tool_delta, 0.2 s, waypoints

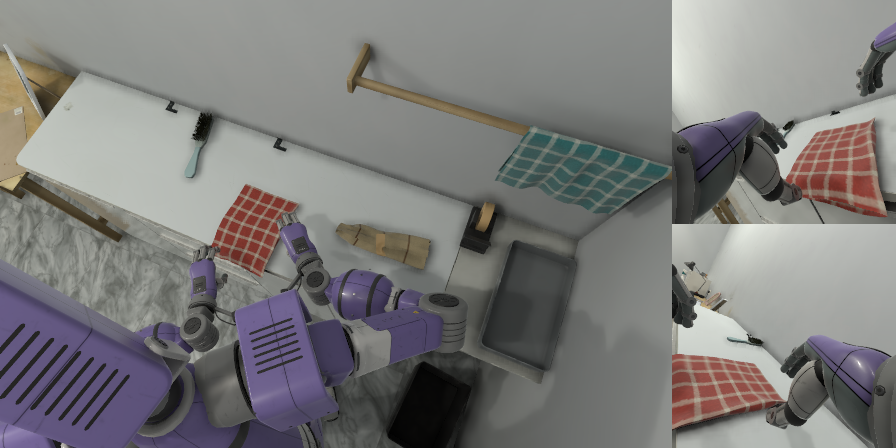R -221 1071 386, -31 83 46, -28 -54 79, 57, tips 15 11 124, 21 83 126, 4 83 126, -13 84 122. L -402 1080 313, 0 84 54, 25 52 -82, 59, tips 15 -10 125, 21 -83 126, 4 -83 125, -13 -84 121. Base. Camera 1965, -8 93 36, 100 8 0

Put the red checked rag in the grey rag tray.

R519482495494495508501t500500500i500500500r500500500 L484498508505506510501t500500500i500499500m500500500r500501500 B500500500
